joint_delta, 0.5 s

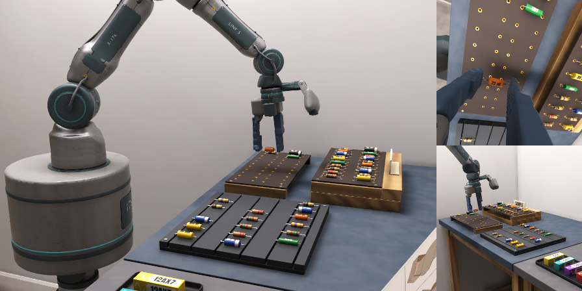R joints -3 30 102 -5 41 120, 606 16 80, 12 -6 -99, 91 -39 13, 50. Torso joints 161. Camera 392 -1283 394, 3 97 -23, 100 -3 -1

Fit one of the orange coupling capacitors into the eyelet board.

R389552432491523617494
